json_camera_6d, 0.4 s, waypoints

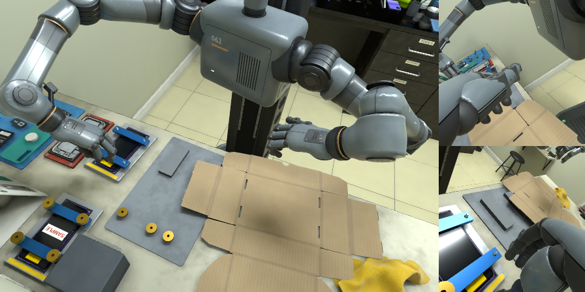R -327 20 744, -5 63 77, 99 11 -3, 42, tips 16 18 124, 26 76 125, 6 76 124, -13 40 67. L 183 15 666, -3 44 90, 87 45 -19, 0, tips 67 -95 79, 27 -81 105, 6 -85 111, -16 -79 106. Camera 1516, 5 -64 -77
{"right": {"position": [-0.327, 0.020, 0.744], "rotation": [0.105, -0.766, 0.634, 0.993, 0.110, -0.031], "gripper": 0.042, "thumb": [0.016, 0.018, 0.124], "index": [0.026, 0.076, 0.125], "middle": [0.006, 0.076, 0.124], "ring": [-0.013, 0.040, 0.067]}, "left": {"position": [0.183, 0.015, 0.666], "rotation": [0.489, -0.775, 0.401, 0.872, 0.450, -0.194], "gripper": 0.000, "thumb": [0.067, -0.095, 0.079], "index": [0.027, -0.081, 0.105], "middle": [0.006, -0.085, 0.111], "ring": [-0.016, -0.079, 0.106]}}

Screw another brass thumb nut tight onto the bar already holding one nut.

{"right": {"position": [-0.306, 0.047, 0.724], "rotation": [-0.637, -0.616, 0.463, 0.769, -0.468, 0.435], "gripper": 0.042, "thumb": [0.017, 0.017, 0.124], "index": [0.027, 0.075, 0.125], "middle": [0.006, 0.076, 0.124], "ring": [-0.013, 0.040, 0.067]}, "left": {"position": [0.183, 0.015, 0.666], "rotation": [0.489, -0.775, 0.400, 0.872, 0.451, -0.193], "gripper": 0.000, "thumb": [0.067, -0.095, 0.079], "index": [0.028, -0.081, 0.105], "middle": [0.006, -0.085, 0.111], "ring": [-0.016, -0.079, 0.105]}}
